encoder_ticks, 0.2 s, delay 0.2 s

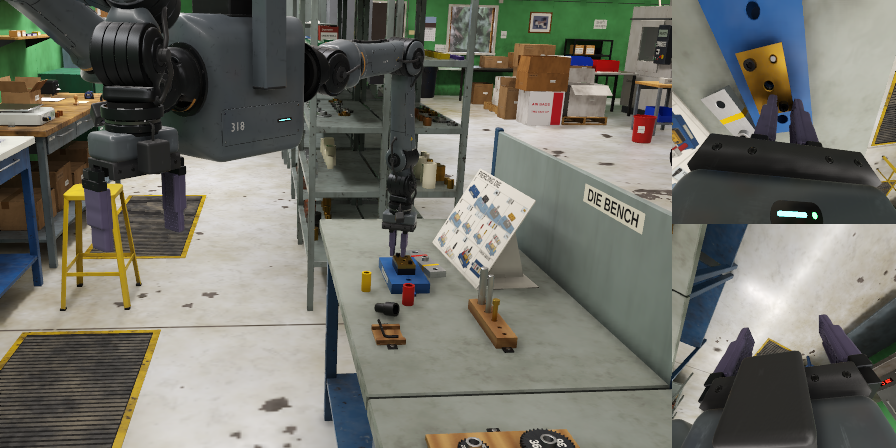R joints 2 127 -6 115 -70 32 118, 353 -497 480, 0 0 -100, 0 -100 0, 94. L joints -5 99 -88 96 3 3 -159, 30 637 76, 0 0 -100, -93 -36 0, 21. Torso joints 628. Base. Camera 1008 -969 730, -58 76 -29, 79 61 3
2074,3491,1981,3361,1254,2407,3396,94,1996,3177,1045,3141,2081,2083,242,21,628,0,0,2048

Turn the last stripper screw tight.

2074,3491,1981,3361,1255,2407,3396,94,2030,3177,1020,3143,2071,2081,767,21,628,0,0,2048
